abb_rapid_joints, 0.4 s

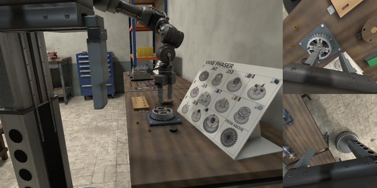R joints 121 73 -133 130 -75 -1 -131, 349 -452 295, 0 0 -100, -100 -9 0, 110. L joints 68 28 -102 98 -70 -22 126, 445 200 92, 0 0 -100, 53 85 0, 63. Torso joints 888. Base. Camera 493 -627 352, -19 94 -27, 98 19 -3
T_ROB_R: MoveAbsJ [121.0,72.9,-132.5,130.0,-74.8,-1.1,-131.4], vmax, fine, tool0;
T_ROB_R: g_MoveTo 110.0;
T_ROB_L: MoveAbsJ [68.1,28.4,-102.0,98.0,-70.1,-22.3,125.8], vmax, fine, tool0;
T_ROB_L: g_MoveTo 63.1;
Set_torso [887.8];
Set_base [0.0,0.0,0.0];

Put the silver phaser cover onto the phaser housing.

T_ROB_R: MoveAbsJ [120.9,72.9,-132.6,129.9,-74.6,-1.2,-131.5], vmax, fine, tool0;
T_ROB_L: MoveAbsJ [69.2,42.2,-104.8,100.7,-64.0,-20.5,107.2], vmax, fine, tool0;
T_ROB_L: g_MoveTo 110.0;
Set_torso [888.7];
Set_base [0.1,0.0,0.0];
